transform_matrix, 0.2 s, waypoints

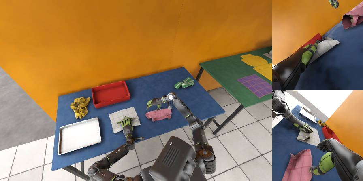R 573 -147 905, 7 21 -98, 35 91 22, 72, tips 15 3 124, 21 90 126, 4 90 125, -13 92 121, -27 91 109. L 524 103 769, 52 -6 -85, -85 6 -52, 30, tips 56 -104 74, 26 -143 97, 4 -153 102, -18 -145 97, -40 -122 85. Base. Camera -25 188 1909, 64 -19 -74, -30 -95 -2
right matrix: -0.933 0.353 0.069 0.573 0.359 0.910 0.205 -0.147 0.009 0.217 -0.976 0.905; gripper: 0.072; thumb: 0.015 0.003 0.124; index: 0.021 0.090 0.126; middle: 0.004 0.090 0.125; ring: -0.013 0.092 0.121; little: -0.027 0.091 0.109
left matrix: -0.080 -0.850 0.520 0.524 -0.997 0.060 -0.056 0.103 0.016 -0.523 -0.852 0.769; gripper: 0.030; thumb: 0.056 -0.104 0.074; index: 0.026 -0.143 0.097; middle: 0.004 -0.153 0.102; ring: -0.018 -0.145 0.097; little: -0.040 -0.122 0.085
base: 0.000 0.000 0.000

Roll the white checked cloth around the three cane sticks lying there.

right matrix: -0.933 0.353 0.069 0.573 0.359 0.910 0.205 -0.147 0.009 0.216 -0.976 0.904; index: 0.021 0.091 0.126; middle: 0.003 0.091 0.125; ring: -0.013 0.092 0.122; little: -0.027 0.092 0.108
left matrix: -0.076 -0.854 0.515 0.532 -0.997 0.060 -0.049 0.104 0.011 -0.518 -0.856 0.767; thumb: 0.056 -0.103 0.075; ring: -0.018 -0.144 0.098
